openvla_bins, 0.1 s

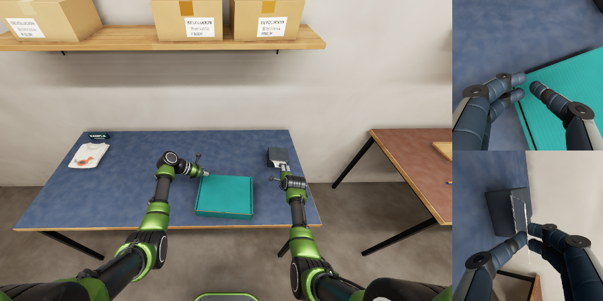R 302 93 1009, 9 -49 87, 3 -87 -49, 0, tips 0 -7 146, 12 7 145, -12 6 146. L -115 105 977, 31 13 94, 86 38 -34, 4, tips 0 11 146, 12 -10 147, -12 -10 147. Base. Head 0 48. Camera 953, 0 -67 -74

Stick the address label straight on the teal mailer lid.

122 129 120 126 128 128 0 128 128 128 128 128 128 128 128 128 128 128 128 128 128 128 8 128 128 128 128 128 128 128 128 128 128 128 128 128 128
